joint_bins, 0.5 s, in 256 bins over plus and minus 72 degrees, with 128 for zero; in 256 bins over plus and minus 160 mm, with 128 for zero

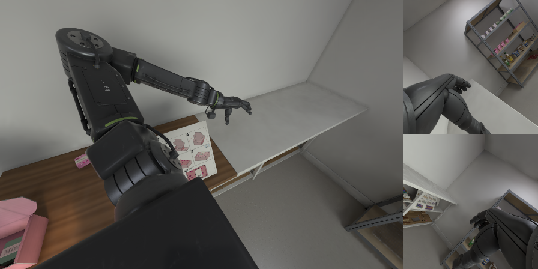R joints -43 20 27 131 74 -31 -44, 357 -310 1011, 55 15 -82, 79 21 57, 73, tips 13 -4 105, 18 82 105, 3 82 105, -10 83 102, -23 80 90. L joints 25 115 -45 127 42 -2 57, 447 366 1189, 40 -14 -91, -86 30 -42, 81, tips 12 11 103, 18 -89 104, 3 -90 105, -11 -90 102, -23 -88 86. Torso joints 868. Base. Head 59 46. Camera 92 70 1540, 36 60 -72, 86 -52 0

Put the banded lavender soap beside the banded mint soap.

128 128 128 128 128 128 128 232 128 128 128 128 128 128 128 128 128 128 128 128 128 128 128 117 150 111 100 123 178 139 255 128 128 128 128 128 128 128 128 128 128 128 128 128 128 128 128 128 128 128 128 128
